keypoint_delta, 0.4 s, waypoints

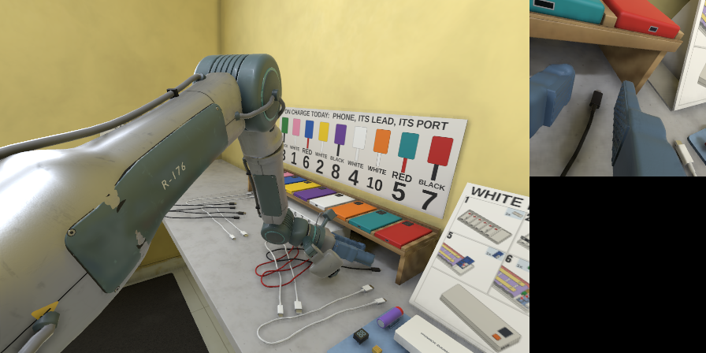R 280 380 582, 95 31 -6, -2 -12 -99, 40. Base. Camera 426, 1 28 96, 100 -4 0

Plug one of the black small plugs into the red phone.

R533520508501496474501502522 B500500500
